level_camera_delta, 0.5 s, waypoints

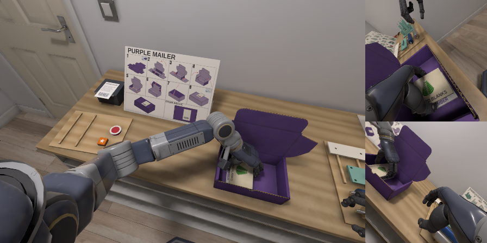R 446 519 112, 0 95 31, 1 -31 95, 39, tips 15 20 124, 24 74 126, 6 74 125, -10 41 67, -21 39 60. L 212 616 285, -1 100 0, -97 -1 24, 74, tips 15 -4 125, 24 -94 126, 7 -92 125, -10 -43 56, -22 -42 51. Base. Head 16 50. Camera 658, 0 77 64, 100 0 0

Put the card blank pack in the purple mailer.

R500500500500500500499t500500500i500500500m500500500r500500500l500500500 L500520500500500500485t501489500i499507501m500503500r500500500l501501501 B500500500
